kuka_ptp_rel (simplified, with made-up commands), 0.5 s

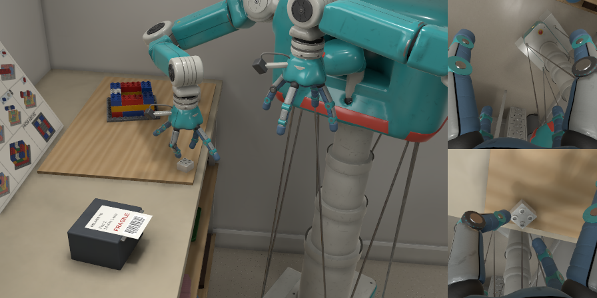R joints 17 63 -29 132 -117 99 55, 303 -329 869, 0 -2 -100, -100 -1 0, 41, tips 0 -27 123, 96 0 109, 0 27 123, -96 0 108. L joints 98 26 -66 100 -80 96 5, 355 -7 1090, 0 0 -100, 0 -100 0, 126, tips 0 73 123, 73 0 123, 0 -73 123, -73 0 123. Torso joints 476. Base. Camera 1184 359 1541, -72 -47 -51, -56 83 4

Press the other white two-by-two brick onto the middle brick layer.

R: PTP_REL {A1 0.86, A2 -0.78, A3 -1.12, A4 -0.66, A5 -0.45, A6 -0.02, A7 -0.03}
R: GRIP(41.8)
L: PTP_REL {A1 -0.01, A2 0.05, A3 0.03, A4 -0.05, A5 0.02, A6 0.02, A7 -0.09}
